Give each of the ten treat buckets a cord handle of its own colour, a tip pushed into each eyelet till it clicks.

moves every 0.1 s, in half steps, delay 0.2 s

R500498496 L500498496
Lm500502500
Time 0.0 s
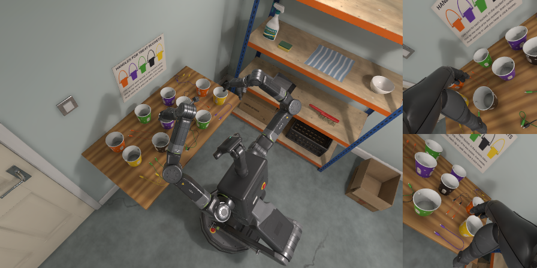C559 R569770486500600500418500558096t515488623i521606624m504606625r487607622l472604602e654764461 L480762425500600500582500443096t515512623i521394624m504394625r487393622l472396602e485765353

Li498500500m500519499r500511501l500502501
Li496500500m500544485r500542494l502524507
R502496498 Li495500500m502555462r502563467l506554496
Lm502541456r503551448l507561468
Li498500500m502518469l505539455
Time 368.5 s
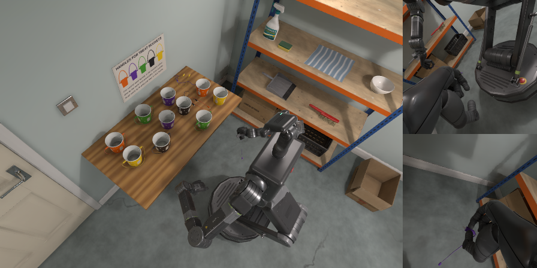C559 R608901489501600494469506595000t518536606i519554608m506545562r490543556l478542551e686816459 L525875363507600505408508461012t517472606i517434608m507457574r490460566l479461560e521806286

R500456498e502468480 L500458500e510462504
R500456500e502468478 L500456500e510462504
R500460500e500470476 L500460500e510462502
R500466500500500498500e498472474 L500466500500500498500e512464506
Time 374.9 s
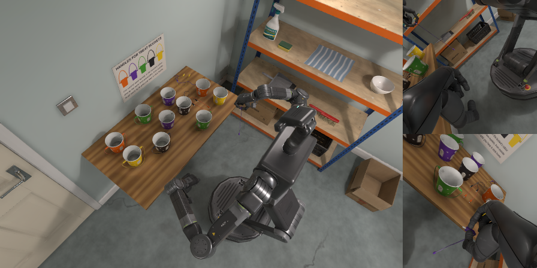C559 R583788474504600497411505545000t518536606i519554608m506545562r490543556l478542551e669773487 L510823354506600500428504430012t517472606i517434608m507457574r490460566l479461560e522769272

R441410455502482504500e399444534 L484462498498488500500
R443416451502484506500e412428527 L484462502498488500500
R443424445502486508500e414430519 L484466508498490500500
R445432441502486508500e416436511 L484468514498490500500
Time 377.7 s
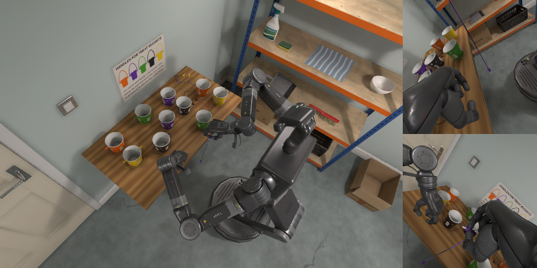C559 R528751396471595509409469528000t518536606i519554608m506545562r490543556l478542551e586714462 L496798378505600498455500411012t517472606i517434608m507457574r490460566l479461560e510773293

hold
R506496502 L504496500
hold
hold
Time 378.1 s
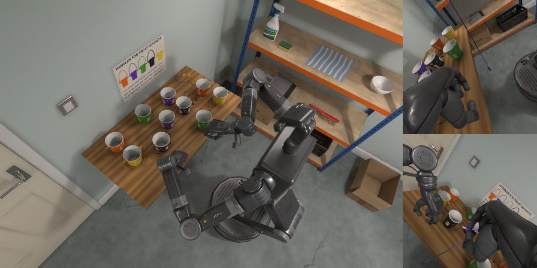C559 R528751396471595509409469528000t518536606i519554608m506545562r490543556l478542551e586714462 L496798377505600498455500411012t517472606i517434608m507457574r490460566l479461560e510773293

L504498502
hold
hold
hold
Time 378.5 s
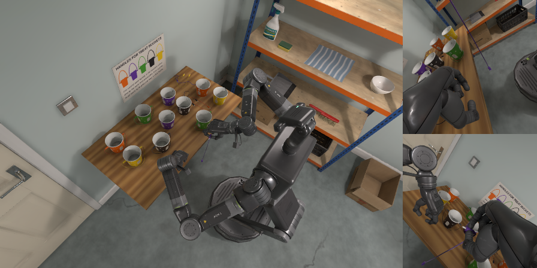C559 R528751396471595509409469528000t518536606i519554608m506545562r490543556l478542551e586714462 L496798377505600498455500411012t517472606i517434608m507457574r490460566l479461560e510773293

hold
hold
B505497500
B517492500
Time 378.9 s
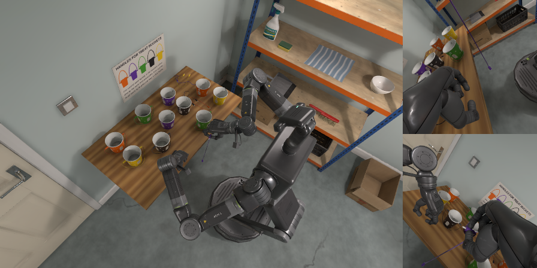C559 R528751396471595509409469528000t518536606i519554608m506545562r490543556l478542551e586714462 L496798378505600498455500411012t517472606i517434608m507457574r490460566l479461560e510773293

B530486500
B541480500
B549477500
B553475500
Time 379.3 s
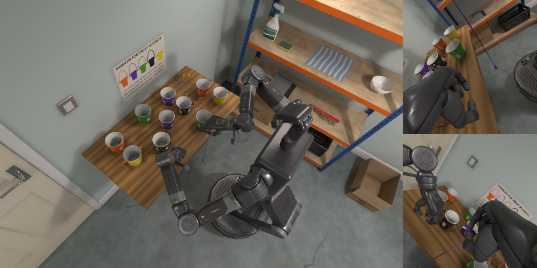C559 R525750404470595509409469528000t518536606i519554608m506545562r490543556l478542551e583714469 L492797385504600498455500411012t517472606i517434608m507457574r490460566l479461560e506774299

B552475500
B547477500
B538482500
B527488500
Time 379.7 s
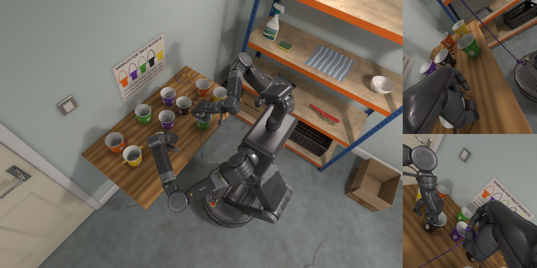C559 R512751428471595508409470528000t518536606i519554608m506545562r490543556l478542551e572714491 L480798409505600497455500411012t517472606i517434608m507457574r490460566l479461560e495773321

B513494500
hold
hold
hold
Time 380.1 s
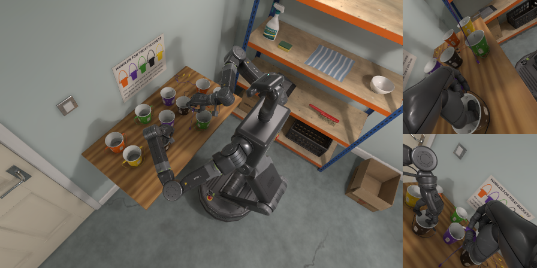C559 R507751438471595508409470528000t518536606i519554608m506545562r490543556l478542551e565714502 L475798419505600497455500411012t517472606i517434608m507457574r490460566l479461560e489773332

Rt501512495
hold
hold
hold
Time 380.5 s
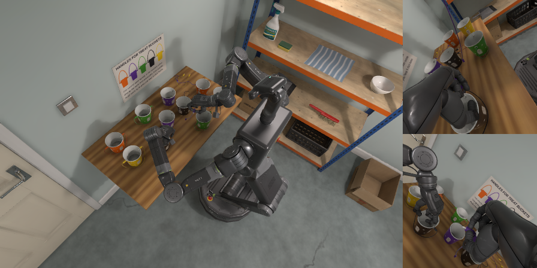C559 R508751436471595509409469528000t518536606i519554608m506545562r490543556l478542551e565714502 L475798417505600498455500411012t517472606i517434608m507457574r490460566l479461560e489773333

hold
hold
hold
hold
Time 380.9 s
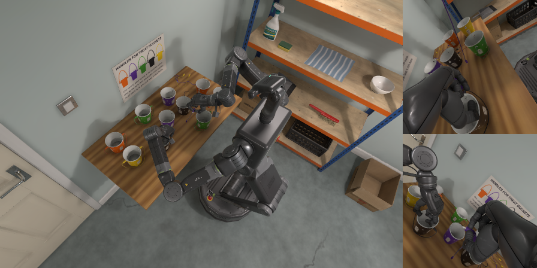C559 R508751436471595509409469528000t518536606i519554608m506545562r490543556l478542551e565714502 L475798418505600498455500411012t517472606i517434608m507457574r490460566l479461560e489773333

hold
hold
hold
hold
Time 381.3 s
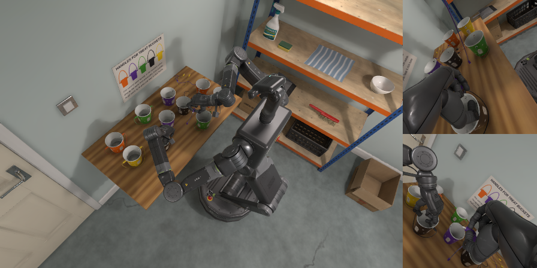C559 R507751437471595509409469528000t518536606i519554608m506545562r490543556l478542551e565714502 L475798418505600498455500411012t517472606i517434608m507457574r490460566l479461560e489773333

hold
hold
hold
hold
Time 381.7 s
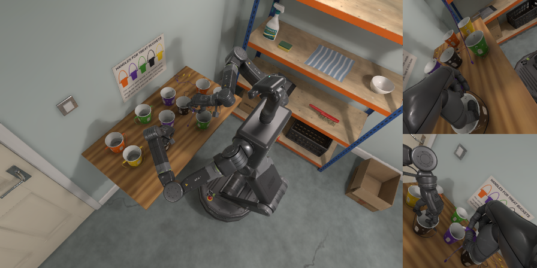C559 R507751437471595509409469528000t518536606i519554608m506545562r490543556l478542551e565714502 L475798418505600498455500411012t517472606i517434608m507457574r490460566l479461560e489773333

hold
hold
hold
hold
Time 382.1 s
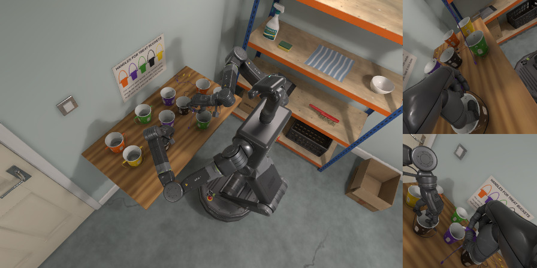C559 R507751437471595509409469528000t518536606i519554608m506545562r490543556l478542551e565714502 L475798418505600498455500411012t517472606i517434608m507457574r490460566l479461560e489773333

hold
hold
hold
hold
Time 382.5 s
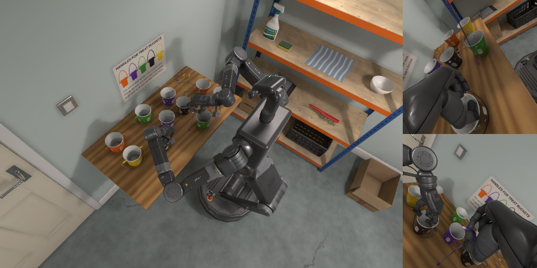C559 R507751437471595509409469528000t518536606i519554608m506545562r490543556l478542551e565714502 L475798418505600498455500411012t517472606i517434608m507457574r490460566l479461560e489773333

hold
hold
hold
hold
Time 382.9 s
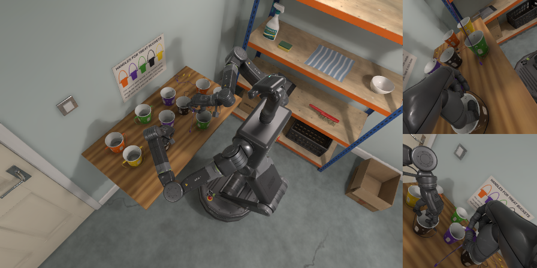C559 R507751437471595509409469528000t518536606i519554608m506545562r490543556l478542551e565714502 L475798418505600498455500411012t517472606i517434608m507457574r490460566l479461560e489773333

hold
hold
hold
hold
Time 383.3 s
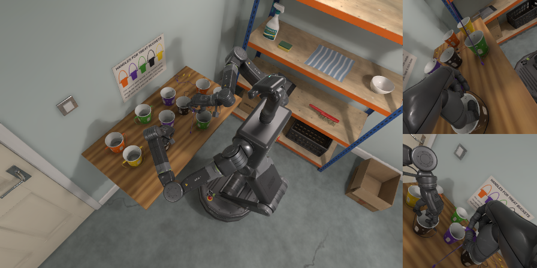C559 R507751437471595509409469528000t518536606i519554608m506545562r490543556l478542551e565714502 L475798418505600498455500411012t517472606i517434608m507457574r490460566l479461560e489773333

hold
hold
hold
hold
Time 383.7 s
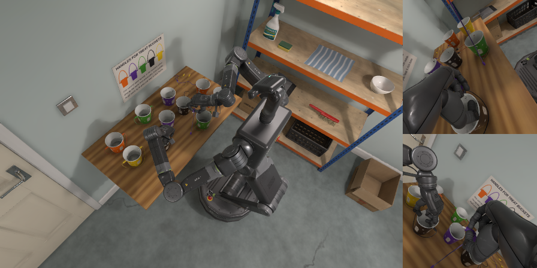C559 R507751437471595509409469528000t518536606i519554608m506545562r490543556l478542551e565714502 L475798418505600498455500411012t517472606i517434608m507457574r490460566l479461560e489773333

hold
hold
hold
hold
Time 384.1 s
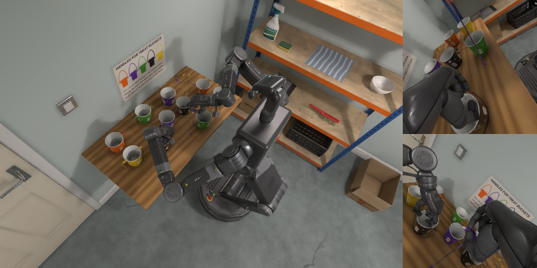C559 R507751437471595509409469528000t518536606i519554608m506545562r490543556l478542551e565714502 L475798418505600498455500411012t517472606i517434608m507457574r490460566l479461560e489773333

hold
hold
hold
hold
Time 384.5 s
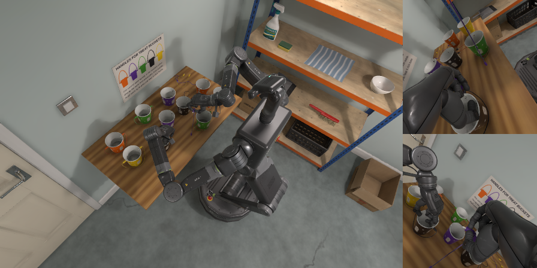C559 R507751437471595509409469528000t518536606i519554608m506545562r490543556l478542551e565714502 L475798418505600498455500411012t517472606i517434608m507457574r490460566l479461560e489773333

R504500500
R504502498
R504508498
R504512498
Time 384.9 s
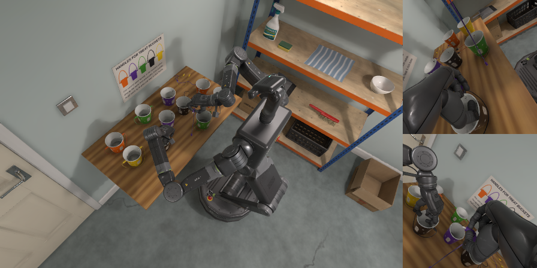C559 R508751436471595509409469528000t518536606i519554608m506545562r490543556l478542551e565714502 L475798418505600498455500411012t517472606i517434608m507457574r490460566l479461560e489773333

R504518500
R504520500
R502524500
R502526500
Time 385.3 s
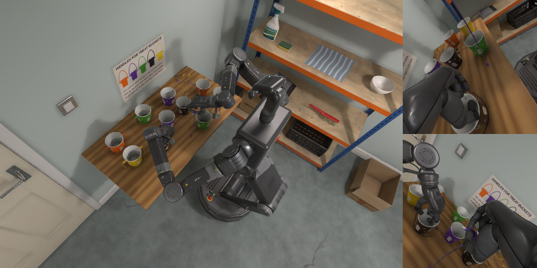C559 R508754436471595509409469528000t518536606i519554608m506545562r490543556l478542551e565715502 L475798418505600498455500411012t517472606i517434608m507457574r490460566l479461560e489773333

R502526500
R504524500
R504524502
R504522502
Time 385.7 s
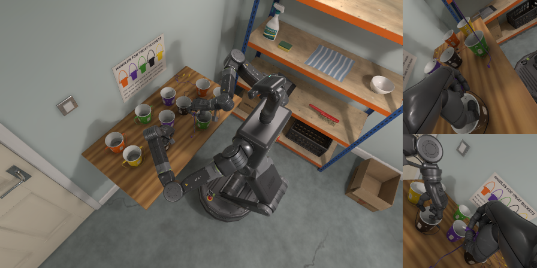C559 R508760436471595509409469528000t518536606i519554608m506545562r490543556l478542551e563719502 L475798418505600498455500411012t517472606i517434608m507457574r490460566l479461560e489773333

R502518502
R502514500
R504508500
R504504500
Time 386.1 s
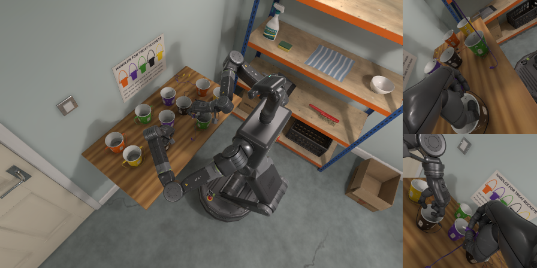C559 R508764436471595509409469528000t518536606i519554608m506545562r490543556l478542551e562722502 L475798418505600498455500411012t517472606i517434608m507457574r490460566l479461560e489773333

hold
hold
hold
hold
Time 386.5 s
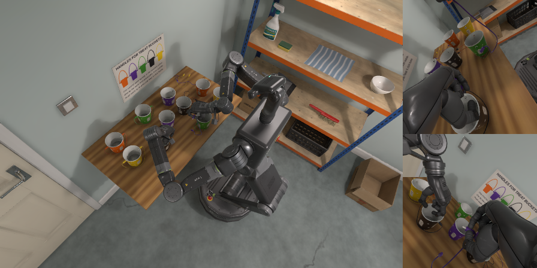C559 R508765436471595509409469528000t518536606i519554608m506545562r490543556l478542551e562722502 L475798418505600498455500411012t517472606i517434608m507457574r490460566l479461560e489773333

R500498502
R498498504
R492498506
R486498510
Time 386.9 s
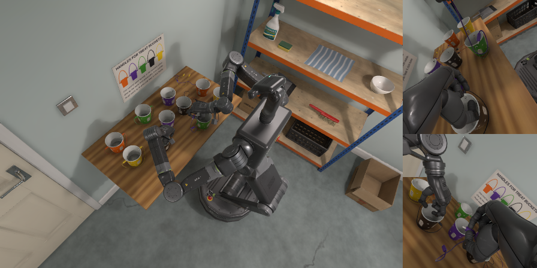C559 R507765436471595509409469528000t518536606i519554608m506545562r490543556l478542551e562722502 L475798418505600498455500411012t517472606i517434608m507457574r490460566l479461560e489773333

R478498512e504496504
R472500516
R468498519
R464498521i503485488
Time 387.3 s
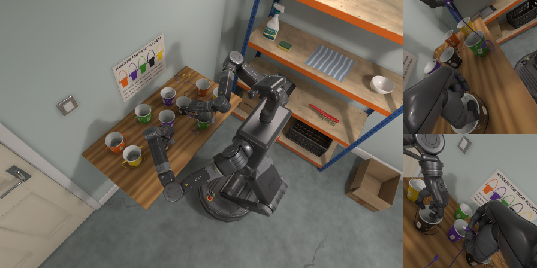C559 R504765438471595509409469528000t518536606i519554608m506545562r490543556l478542551e563722503 L475798418505600498455500411012t517472606i517434608m507457574r490460566l479461560e489774333

R462498521
R462500523
R460500523
R460500523
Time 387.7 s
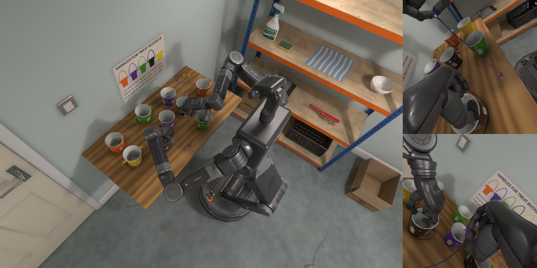C559 R496765442471595509409470528000t518536606i519554608m506545562r490543556l478542551e563723505 L475798418505600498455500411012t517472606i517434608m507457574r490460566l479461560e489774333

R460500523e498502498
R460500523
R458502523500496502500
R454508525500494500500
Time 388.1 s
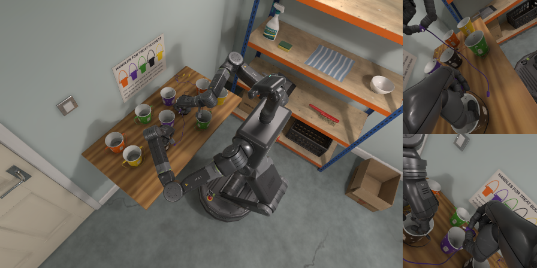C559 R487766446471595509409470528000t518536606i519554608m506545562r490543556l478542551e563725505 L475798418505600498455500411012t517472606i517434608m507457574r490460566l479461560e489773333

R452512527500490498500
R450514529500484498500
R450520529500480496500
R449524531500476494500e500516504
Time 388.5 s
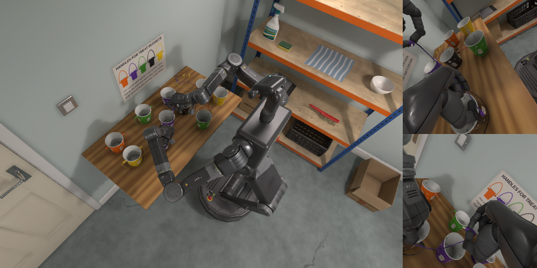C559 R478768451472596507407471523000t518536606i519554608m506545562r490543556l478542551e563728506 L475798418505600498455500411012t517472606i517434608m507457574r490460566l479461560e489773333

R449526531500474494500
R451528531500476496500
R457536533500476496500
R463540535500478496500
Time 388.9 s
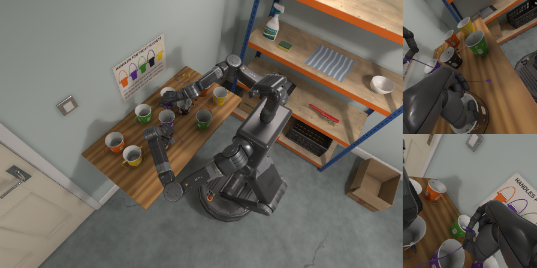C559 R467773457475597503403475508000t518536606i519554608m506545562r490543556l478542551e563731507 L475798418505600498455500411012t517472606i517434608m507457574r490460566l479461560e489773333

R469544537498480496500 L504496504
R477550538498484496500 L508498508
R481554540500486496500 L518500518
R483556542500486498500 L529502532
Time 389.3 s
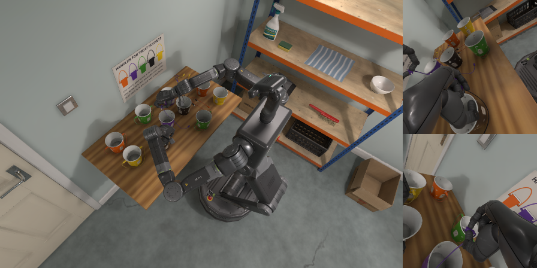C559 R459783465479598499403479492000t518536606i519554608m506545562r490543556l478542551e562739506 L475798418505600498455500411012t517472606i517434608m507457574r490460566l479461560e489773333

R485556540500486498500 L541506551
R485552538500486498500 L551510565
R487544532500488498500 L561512577
R490536526500490498500 L563514581
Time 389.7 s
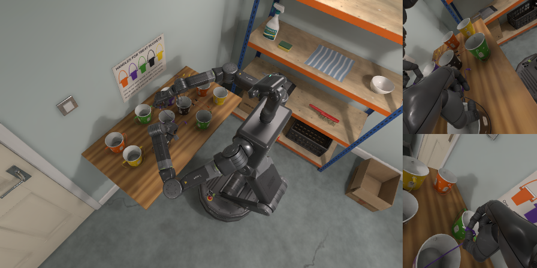C559 R455794472481598497403481484000t518536606i519554608m506545562r490543556l478542551e562745506 L481799425505600497455500411012t517472606i517434608m507457574r490460566l479461560e488775337

R494524518 L561516575
R498516512500496500500 L551514561
R500504506 L537510543
L524506528
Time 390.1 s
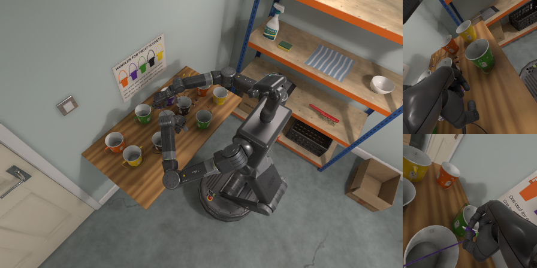C559 R453801477483598496404483478000t518536606i519554608m506545562r490543556l478542551e560752504 L492803440505600497455500411012t517472606i517434608m507457574r490460566l479461560e487780349

R502498500 L514502514
hold
hold
hold
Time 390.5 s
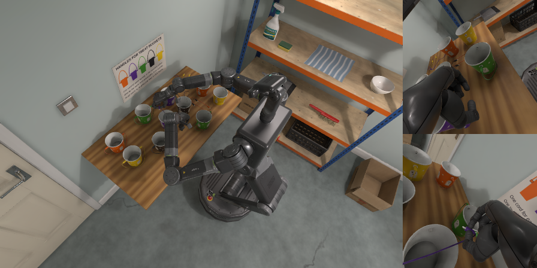C559 R453801477483598496404482478000t518536606i519554608m506545562r490543556l478542551e560753503 L496804445505600497455500411012t517472606i517434608m507457574r490460566l479461560e487783355

hold
hold
L502498500
hold
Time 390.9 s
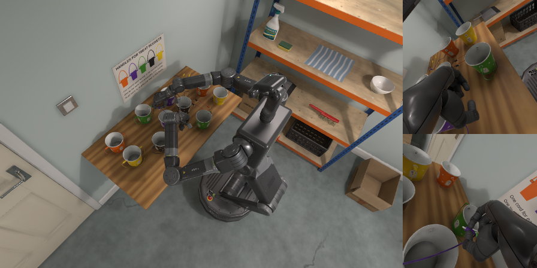C559 R453802477483598496404482478000t518536606i519554608m506545562r490543556l478542551e560753503 L496804446505600498455500411012t517472606i517434608m507457574r490460566l479461560e487783355

hold
hold
hold
hold
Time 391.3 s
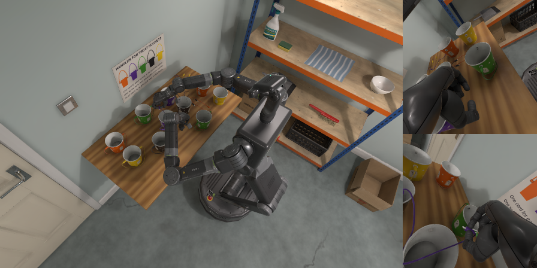C559 R453802477483598496404482478000t518536606i519554608m506545562r490543556l478542551e560753503 L496804445505600498455500411012t517472606i517434608m507457574r490460566l479461560e487783355

hold
hold
hold
hold
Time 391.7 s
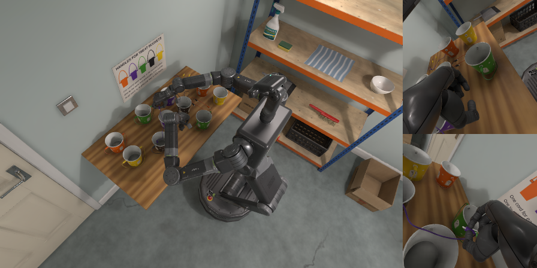C559 R453801477483598496404482478000t518536606i519554608m506545562r490543556l478542551e560753503 L496804445505600498455500411012t517472606i517434608m507457574r490460566l479461560e487783355

hold
hold
hold
hold
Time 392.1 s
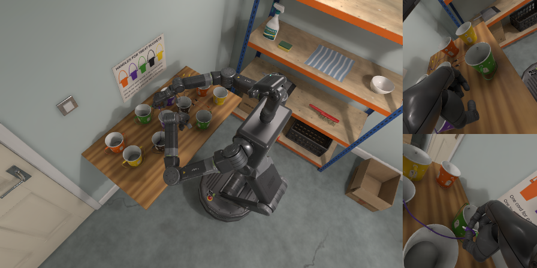C559 R453801477483598496404482478000t518536606i519554608m506545562r490543556l478542551e560753503 L496804445505600498455500411012t517472606i517434608m507457574r490460566l479461560e487783355

hold
hold
hold
hold
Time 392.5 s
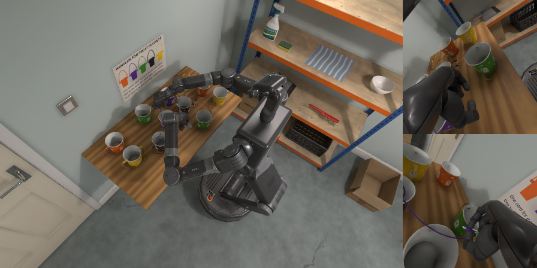C559 R453801477483598496404482478000t518536606i519554608m506545562r490543556l478542551e560753503 L496804445505600498455500411012t517472606i517434608m507457574r490460566l479461560e487783355

hold
hold
hold
hold
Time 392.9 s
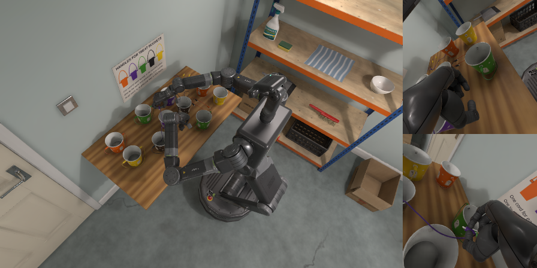C559 R453802477483598496404482478000t518536606i519554608m506545562r490543556l478542551e560753503 L496804445505600498455500411012t517472606i517434608m507457574r490460566l479461560e487783355

hold
hold
hold
hold
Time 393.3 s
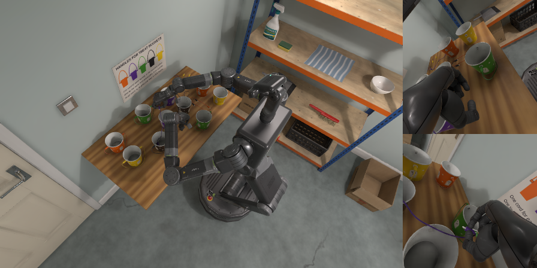C559 R453801477483598496404482478000t518536606i519554608m506545562r490543556l478542551e560753503 L496804445505600498455500411012t517472606i517434608m507457574r490460566l479461560e487783355

hold
hold
hold
hold
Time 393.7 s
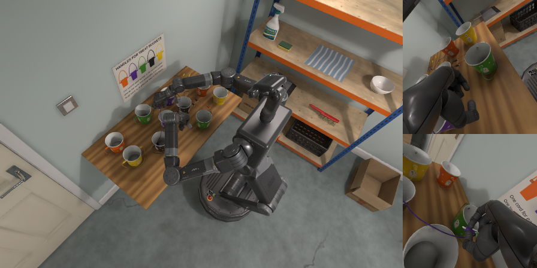C559 R453801477483598496404482478000t518536606i519554608m506545562r490543556l478542551e560753503 L496804445505600498455500411012t517472606i517434608m507457574r490460566l479461560e487783355

hold
hold
hold
hold
